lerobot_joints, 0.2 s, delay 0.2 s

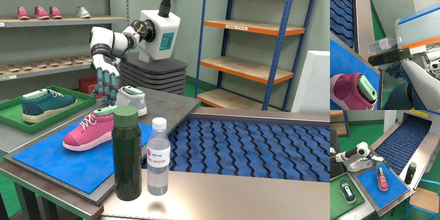R joints 56 57 82 37 -72 -23, 600 -658 146, 16 -50 -85, 99 7 15, 96, tips 15 -12 123, 21 106 124, 4 106 125, -13 107 122, -28 104 102. Torso joints 119. Camera 1268 -963 442, -69 59 -42, 64 77 3
{"j1.pos": 55.6, "j2.pos": 57.3, "j3.pos": 82.1, "j4.pos": 37.2, "j5.pos": -71.6, "j6.pos": -22.6, "grip.pos": 100, "thumb_x.pos": 15.0, "thumb_y.pos": -12.0, "thumb_z.pos": 123.1, "index_x.pos": 21.1, "index_y.pos": 105.6, "index_z.pos": 124.2, "middle_x.pos": 4.0, "middle_y.pos": 106.3, "middle_z.pos": 125.3, "ring_x.pos": -12.5, "ring_y.pos": 106.7, "ring_z.pos": 121.6, "little_x.pos": -28.1, "little_y.pos": 104.4, "little_z.pos": 102.2, "t1.pos": 119.0}

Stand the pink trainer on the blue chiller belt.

{"j1.pos": 54.0, "j2.pos": 56.9, "j3.pos": 80.3, "j4.pos": 37.2, "j5.pos": -68.6, "j6.pos": -23.1, "grip.pos": 92, "thumb_x.pos": 15.0, "thumb_y.pos": -2.0, "thumb_z.pos": 124.1, "index_x.pos": 21.1, "index_y.pos": 96.1, "index_z.pos": 125.2, "middle_x.pos": 4.0, "middle_y.pos": 96.3, "middle_z.pos": 125.3, "ring_x.pos": -12.5, "ring_y.pos": 96.7, "ring_z.pos": 121.6, "little_x.pos": -28.1, "little_y.pos": 96.9, "little_z.pos": 106.2, "t1.pos": 119.0}
